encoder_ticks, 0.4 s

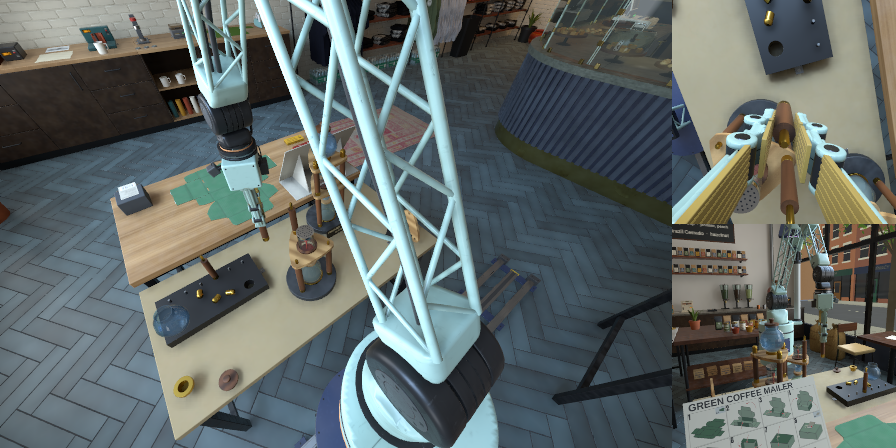R joints -2 27 126 2 26 -66, 622 30 1083, 1 1 -100, 92 -39 1, 23. Torso joints 234. Base. Camera 43 163 1661, 53 -40 -75, -60 -80 0
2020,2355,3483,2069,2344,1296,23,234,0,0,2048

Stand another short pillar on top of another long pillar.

2090,2269,3515,2051,2410,1243,0,234,0,0,2048
